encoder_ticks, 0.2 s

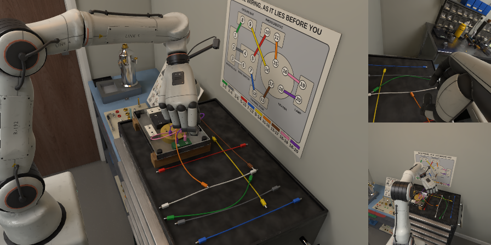R joints -13 11 92 -75 119 100, 562 -38 194, 19 -12 -97, -52 -86 1, 8, tips 24 45 155, 25 88 157, 9 62 105, -14 57 94, -30 56 85. Torso joints 527. Base. Camera 238 -651 740, 34 72 -60, 91 -42 0
1898,2177,3090,1198,3401,3189,8,24,45,155,25,88,157,9,62,105,-14,57,94,-30,56,85,527,0,0,2048

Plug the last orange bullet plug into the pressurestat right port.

1925,2271,3067,1208,3453,3361,9,24,46,155,25,88,157,9,62,105,-15,57,93,-29,56,85,527,0,0,2048
